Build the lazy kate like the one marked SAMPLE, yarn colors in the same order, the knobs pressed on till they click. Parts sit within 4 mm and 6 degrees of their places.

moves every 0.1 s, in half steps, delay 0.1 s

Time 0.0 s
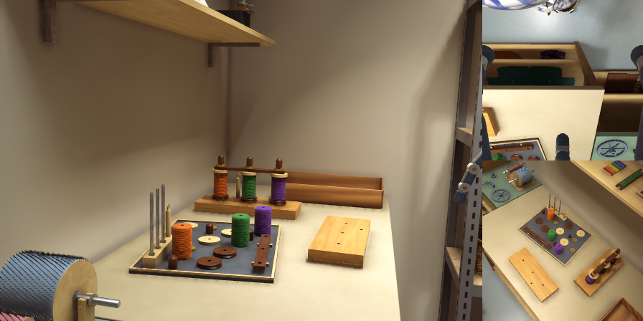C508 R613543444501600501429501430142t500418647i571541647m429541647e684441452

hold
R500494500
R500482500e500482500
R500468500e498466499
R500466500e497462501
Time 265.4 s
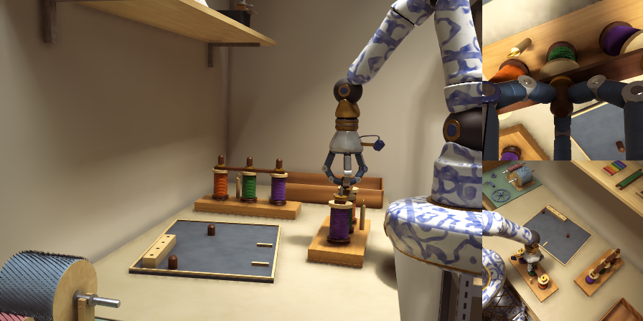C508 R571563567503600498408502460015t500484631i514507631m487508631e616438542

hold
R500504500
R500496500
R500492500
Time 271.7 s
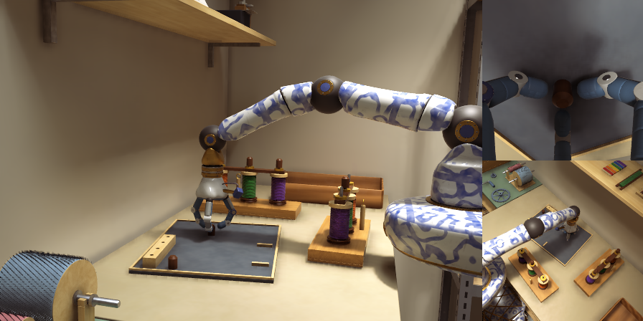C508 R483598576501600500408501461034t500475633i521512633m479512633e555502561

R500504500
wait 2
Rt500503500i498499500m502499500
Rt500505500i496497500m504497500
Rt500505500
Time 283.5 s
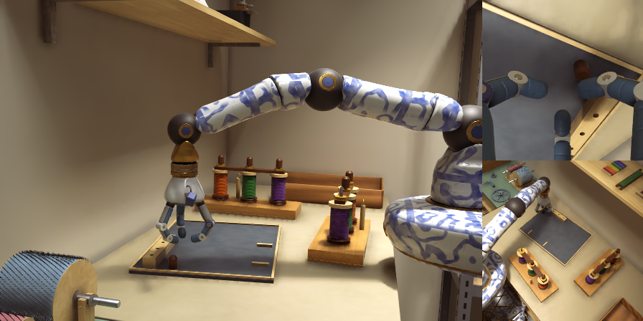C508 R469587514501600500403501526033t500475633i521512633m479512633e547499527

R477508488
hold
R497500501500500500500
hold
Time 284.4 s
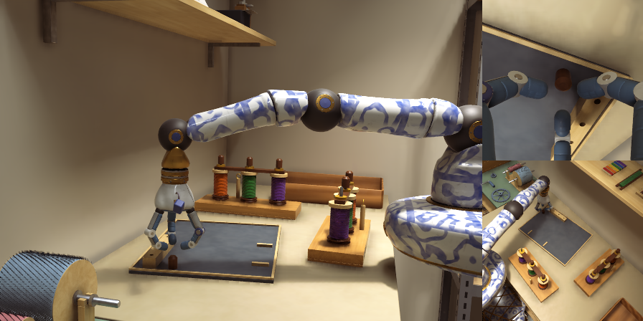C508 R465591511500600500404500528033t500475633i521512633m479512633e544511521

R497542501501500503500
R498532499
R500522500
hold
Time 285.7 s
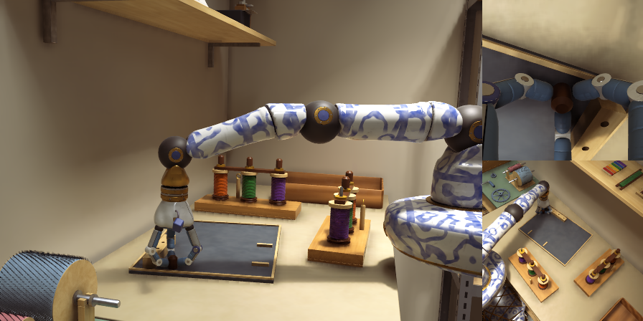C508 R464599511499600500404499528022t500481633i517509633m483510633e544517520

Rt500504500i495497500
Rt500501498i497498497m503498497
Rt500506495i490494492m510494492
Rt500511491i484491486m516491486
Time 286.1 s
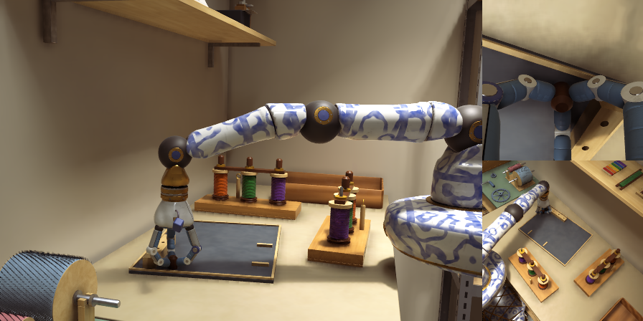C508 R464599511499600500404499528017t500483633i514508634m486508634e544517520

R500496500t500513492i483490486m517491486
R500478500t500512492
R504456502
R519432506m516490487
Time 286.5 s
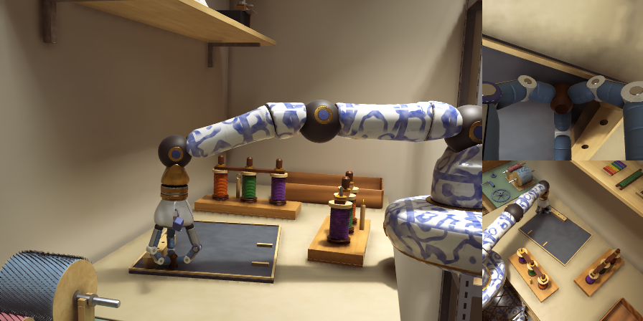C508 R464598511499600500404499528015t500484631i513507632m487508632e544516521

R536416512e521382542
R557412520
R572420525
R586432529
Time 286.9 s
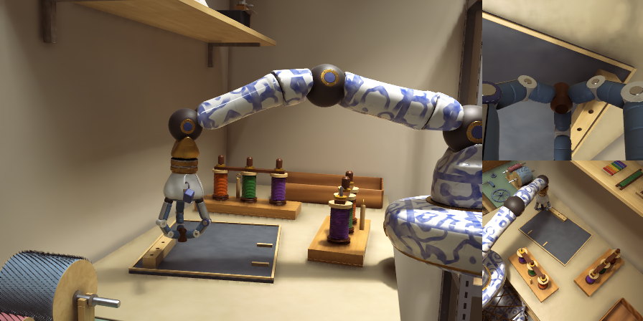C508 R471582513498600500404498528015t500484631i513507632m487508632e548494528

R594444530
R601458533500500496500
R604470532
R606474533
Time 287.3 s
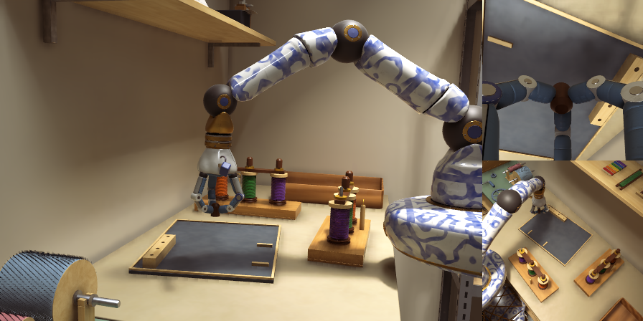C508 R490570520498600500404498528015t500484631i513507632m487508632e562469536

R605476535
R605476535e575440518
R605476535e579444513
R607476536e581448505
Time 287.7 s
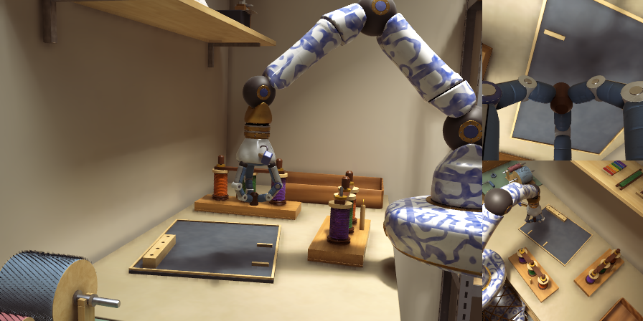C508 R512565526498600500404498528015t500484631i513507632m487508632e578454539

R607476534500500496500
R606476533
R603476534
R603476534
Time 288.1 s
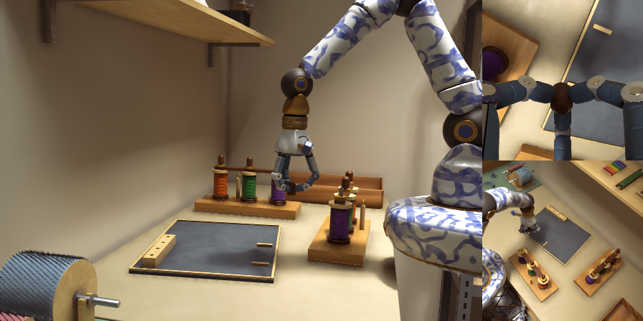C508 R534559534499600500404499528015t500484631i513507632m487508632e596443539

R601476533
R590480529
R576482525
R555486520
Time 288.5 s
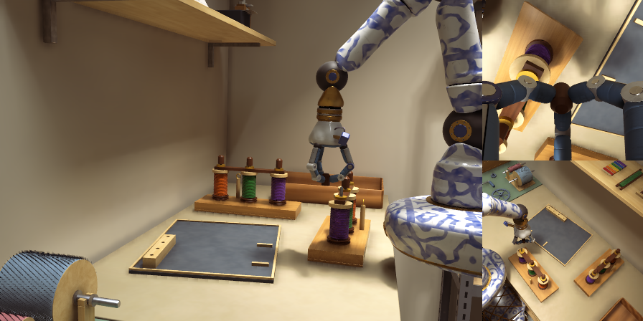C508 R555555540499600500404499528015t500484631i513507632m487508632e614437529

R536490513
R517496505
hold
R500500500501500498500
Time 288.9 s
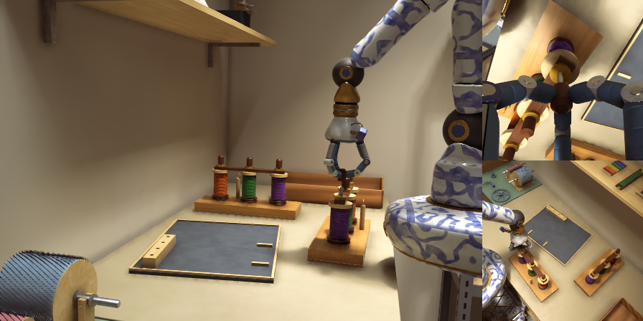C508 R563553543500600500404500528015t500484631i513507632m487508632e621435523

Rm516489487
hold
hold
R499510502499500502500
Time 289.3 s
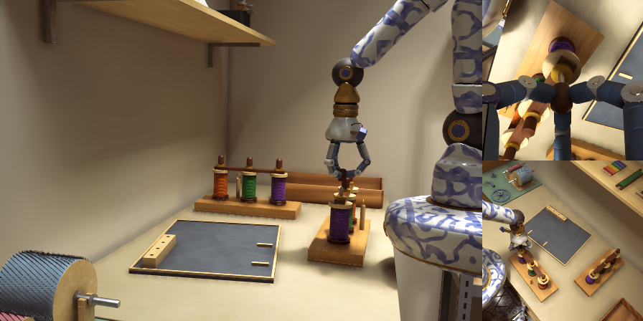C508 R564553543501600500404501528015t500484631i513507632m487508632e621435523

R498518504500500504500
R500520504
R499516502
R500514500
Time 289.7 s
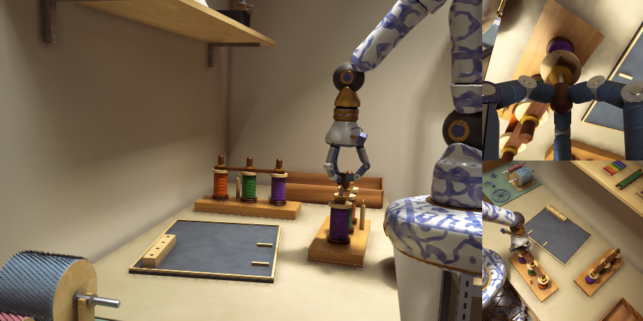C508 R563556544499600500404499528015t500484631i513507632m487508632e619436525

R500512500
hold
R500502500
hold
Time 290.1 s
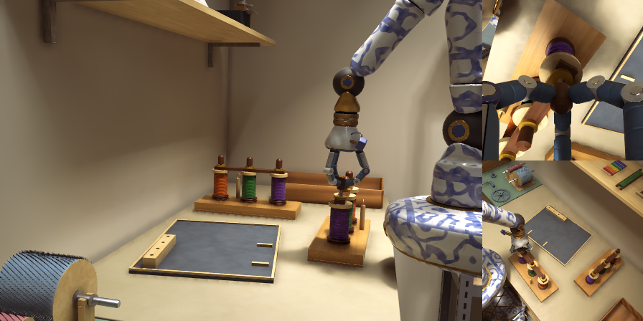C508 R563558544499600500404499528015t500484631i513507632m487508632e618436527

hold
R500510500
R500520500
R499524502
R500520500i484491487m515488486
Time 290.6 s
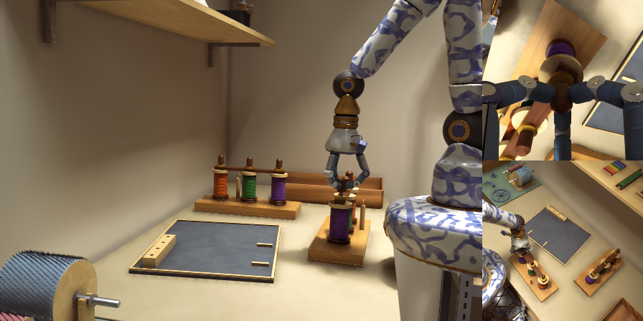C508 R563560544499600500404499528015t500484631i513507632m487508632e616436529

R500516500
R500520500
Ri483491488m517491488
hold
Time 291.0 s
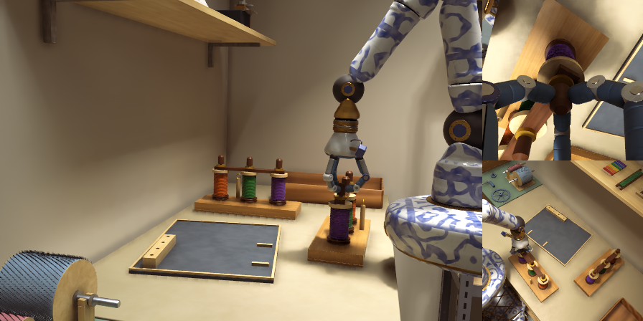C508 R563562544498600500404498528016t500483630i513507630m486507630e614437531

R500514500
hold
hold
R500502500
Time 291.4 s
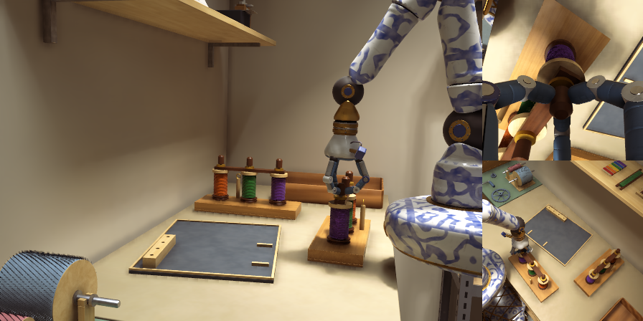C508 R563563544499600500404499528015t500483630i513507631m486507631e614437531

R500496500
R500492500
R500488500i483491486m517490486
R500490500
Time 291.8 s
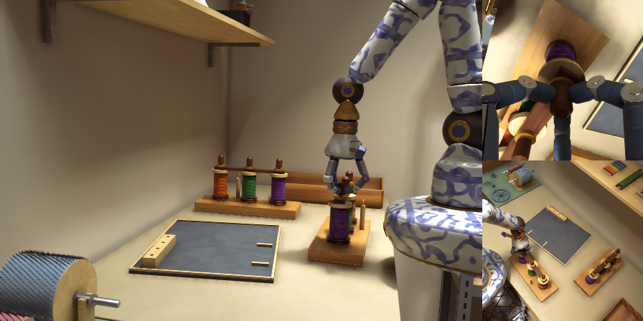C508 R563562544499600500404499528015t500484631i513507632m487507632e614437531

hold
hold
R500502500
R500508500
R500510500
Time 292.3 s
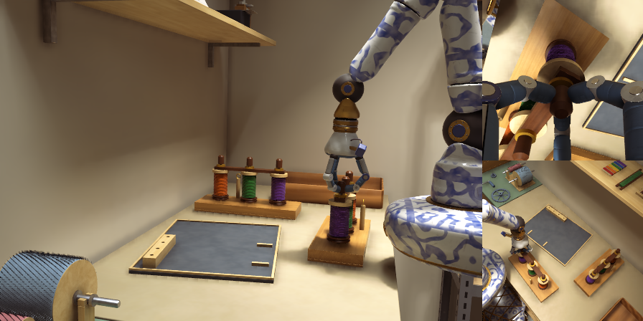C508 R563562544499600500404499528015t500484631i513507632m487507632e615437530

R500508500
hold
hold
Rt500509495i486493490m513492490
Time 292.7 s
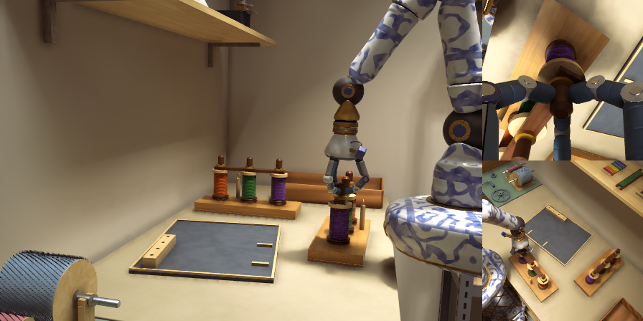C508 R563563544499600500404499528015t500484631i513507631m487507632e614437531

Rt500503498i495497497m505497497
Rt500499500i500500501m500500501
Rt500499500i501501500m499501500
Rt500498500i502501500m498501500
Rt500498500i503501500m497501500
Rt500494500i507503500m494503500
Rt500488501i511507500m489506500
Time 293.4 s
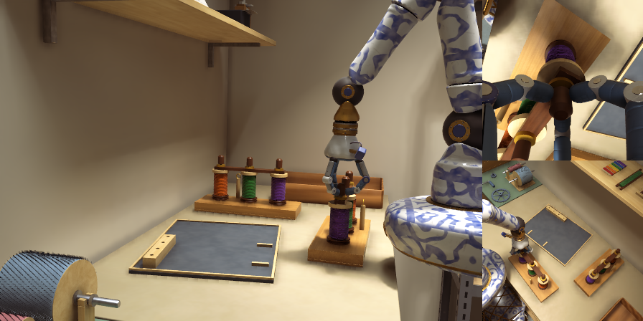C508 R563564544499600500404499528019t500481631i515508632m485508632e614437531

Rt500487503i512508502m488508502
Rt500491502i509506502
hold
hold
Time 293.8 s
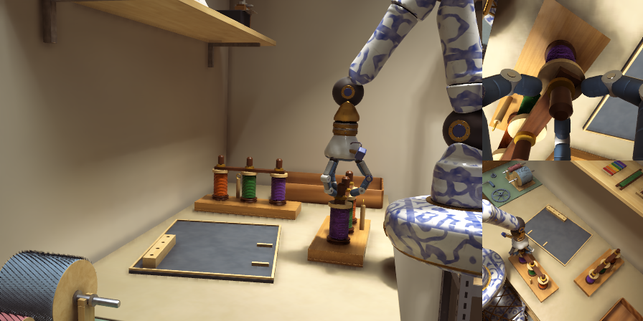C508 R563564544499600500404499528046t500468633i526515633m474515633e614437532

R500496500
R500480500
R503460499
R511446496
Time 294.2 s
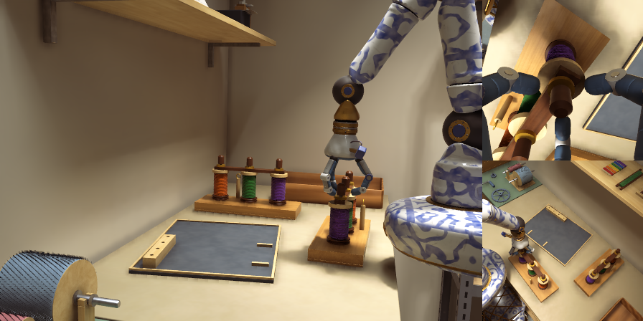C508 R563562544499600500404499528049t500467633i528516634m472517634e615437530

R520444494499500497500
R523458493
R518474493500500496500
R511488496
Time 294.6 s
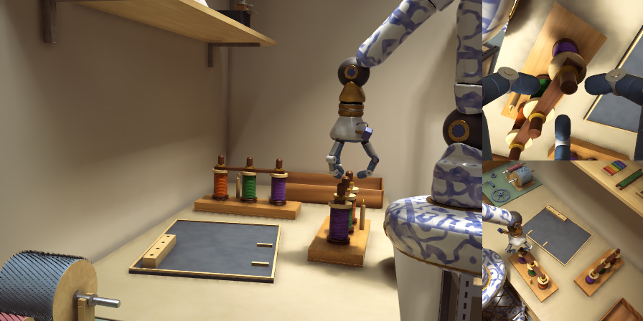C508 R567552543499600500404499528049t500467633i528516634m472517634e624435520

hold
hold
hold
R490486502
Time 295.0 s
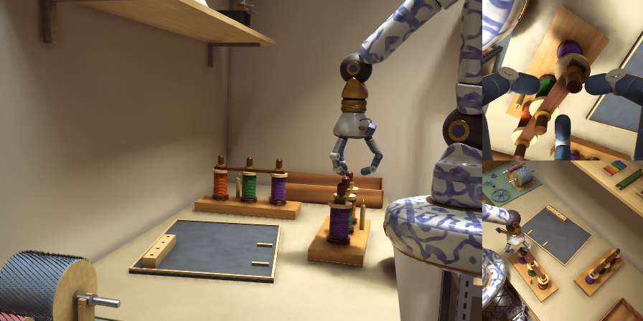C508 R568550542501600500404501528049t500467633i528516634m472517634e626435518

R480470506
R467452510
R460440511
R460442511
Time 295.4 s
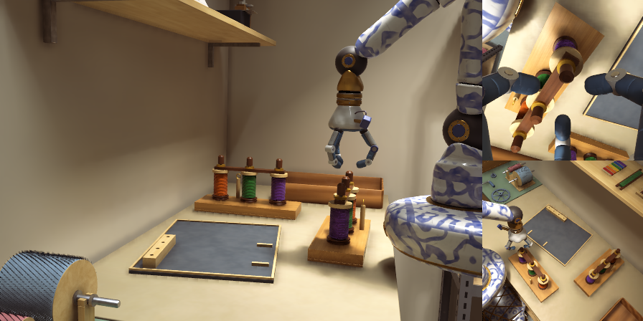C508 R564544543501600500404501528049t500467633i528516634m472517634e626435518

R467450512
R474464508
R482476505
hold
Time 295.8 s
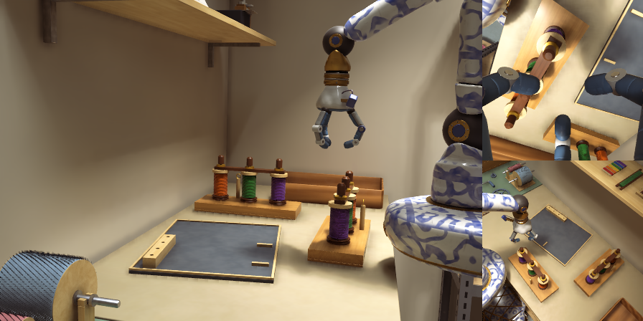C508 R557534545501600500404501528049t500467633i528516634m472517634e625435519

hold
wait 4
R500498500
hold
hold
